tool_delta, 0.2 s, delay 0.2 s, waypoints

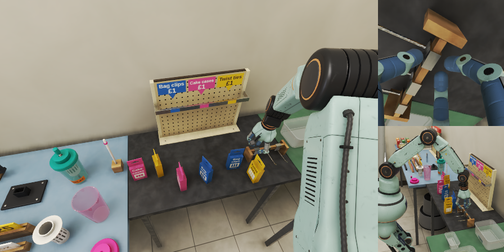R 312 666 518, -2 99 10, -22 -11 97, 23, tips 0 -32 146, 11 7 146, -12 7 147. Base. Camera 739, 0 72 69, 100 0 0

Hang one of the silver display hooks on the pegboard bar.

R500494513499501501501t500500500i501501500m499500500 B500500500
